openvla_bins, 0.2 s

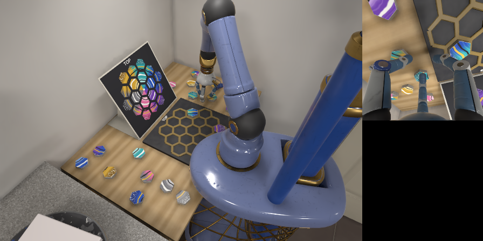R 118 -126 1228, 0 68 73, -98 14 -13, 49, tips 0 -33 147, 28 16 147, -28 16 147. Base. Camera 892, -1 -67 -74

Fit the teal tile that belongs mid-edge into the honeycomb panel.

145 113 143 129 119 118 88 128 128 128 128 128 128 128 128 128 128 128 128
